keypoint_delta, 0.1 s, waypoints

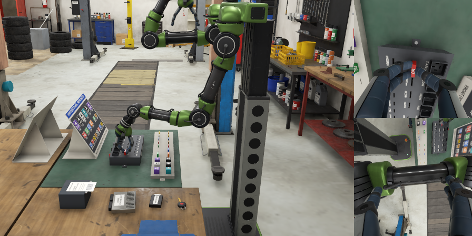R 49 147 2041, 0 100 0, -100 0 -2, 126, tips 0 -75 146, 12 74 147, -12 74 147. L -268 793 1696, 5 100 0, -100 5 -3, 3, tips 0 11 144, 12 -9 146, -12 -9 146. Base. Camera 1647, 1 33 94, 100 -2 0

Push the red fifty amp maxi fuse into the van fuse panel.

R500500499 L502500500505500500496500500t500490496i500508497m500508497 B501500499
